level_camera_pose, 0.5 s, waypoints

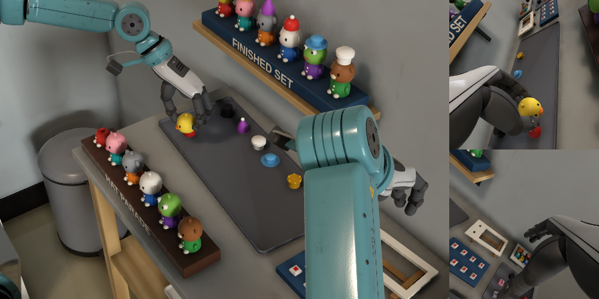R 187 582 518, 0 100 0, 82 0 57, 96, tips 15 -12 123, 21 106 124, 4 106 125. L -80 764 952, 0 100 1, -93 0 36, 31, tips 15 -24 124, 23 -70 125, 5 -70 125. Base. Camera 832, 0 66 75, 100 0 0
R547645379500600500582500557096t500500500i500500500m500500500 L480691488500600501407500536031t500500500i500500500m500500500 B500500500

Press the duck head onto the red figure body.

L453683484500600500403500524016t504462484i498521493m500520492
